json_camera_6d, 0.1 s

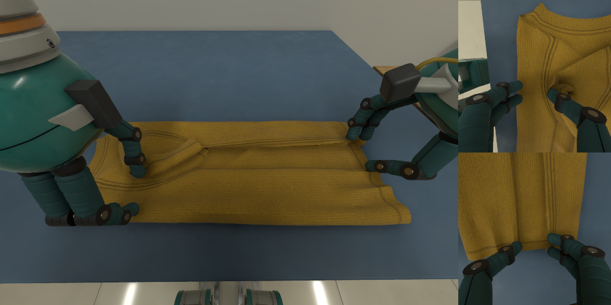R 217 -7 237, -1 43 90, 0 -90 43, 37, tips 0 -27 146, 12 26 146, -12 26 146. L -129 44 196, -1 66 75, -1 -75 66, 36, tips 0 27 146, 12 -26 147, -12 -26 147. Base. Head 0 55. Camera 228, 0 -57 -82
{"right": {"position": [0.217, -0.007, 0.237], "rotation": [-1.000, -0.002, -0.009, -0.002, -0.903, 0.429], "gripper": 0.037, "thumb": [0.000, -0.027, 0.146], "index": [0.012, 0.026, 0.146], "middle": [-0.012, 0.026, 0.146]}, "left": {"position": [-0.129, 0.044, 0.196], "rotation": [-1.000, 0.002, -0.011, -0.009, -0.749, 0.662], "gripper": 0.036, "thumb": [0.000, 0.027, 0.146], "index": [0.012, -0.026, 0.147], "middle": [-0.012, -0.026, 0.147]}, "base": [0.000, 0.000, 0.000], "head": [0.000, 0.960]}

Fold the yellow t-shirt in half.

{"right": {"position": [0.217, -0.004, 0.231], "rotation": [-1.000, -0.002, -0.009, -0.002, -0.896, 0.445], "gripper": 0.036, "thumb": [0.000, -0.028, 0.146], "index": [0.012, 0.026, 0.146], "middle": [-0.012, 0.027, 0.147]}, "left": {"position": [-0.130, 0.047, 0.190], "rotation": [-1.000, 0.003, -0.012, -0.010, -0.739, 0.674], "gripper": 0.036, "thumb": [0.000, 0.027, 0.146], "index": [0.012, -0.026, 0.147], "middle": [-0.012, -0.026, 0.147]}, "base": [0.000, 0.000, 0.000], "head": [-0.001, 0.959]}
